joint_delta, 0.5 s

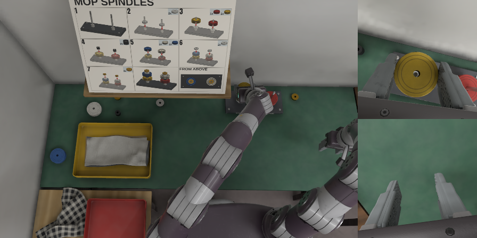R joints 42 19 4 117 0 40 -26, 318 -419 131, -1 0 -100, 26 96 0, 49. L joints -41 41 15 67 -43 35 -109, 575 -142 146, 61 -1 -80, -1 -100 0, 58. Torso joints 635. Base. Camera 79 144 1287, 32 -2 -95, -8 -100 -1

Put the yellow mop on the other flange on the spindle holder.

L499503505500492495510490 B500500500
